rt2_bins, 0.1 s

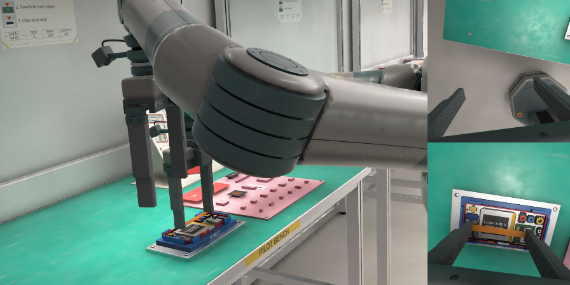R 614 -49 54, 0 -1 -100, -33 -94 1, 97. L 529 322 246, 0 0 -100, 0 -100 0, 128. Camera 233 1052 476, 27 -94 -22, -96 -27 -7

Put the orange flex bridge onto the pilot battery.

0 127 128 128 128 128 128 69 128 128 128 128 128 128 0
